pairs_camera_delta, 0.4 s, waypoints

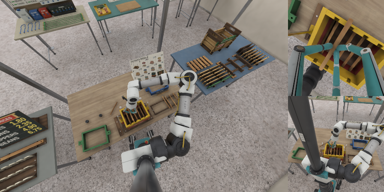R -123 142 871, -18 51 84, 88 -30 37, 8, tips 0 -16 200, 5 5 200, -6 5 200. Base. Camera 1053, 0 -44 -90

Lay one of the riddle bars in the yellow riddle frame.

position x=-12 y=+28 z=+8 rotation rx=-0.4 ry=-0.3 rz=+0.0 grip=-7 thumb thumb_x=+0 thumb_y=+5 thumb_z=-1 index index_x=-4 index_y=-3 index_z=-2 middle middle_x=+3 middle_y=-3 middle_z=-2 | base forward=+0 left=+0 turn_left=+0.0
